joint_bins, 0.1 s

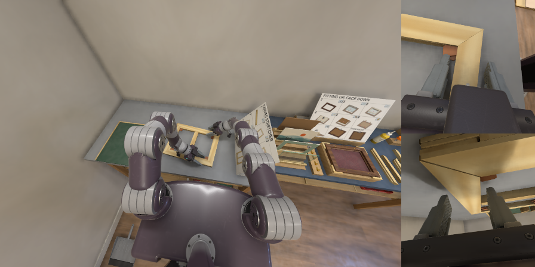R joints -7 100 -3 37 -119 -51 62, 606 35 32, 9 70 -71, -99 13 0, 56. L joints 5 51 58 65 -109 -47 8, 366 62 32, -10 -71 -70, -99 14 0, 56. Torso joints 876. Base. Camera 15 12 880, 55 8 -83, 15 -99 0

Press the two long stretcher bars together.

128 130 128 126 128 128 128 151 128 131 128 126 128 128 127 153 128 128 128 128
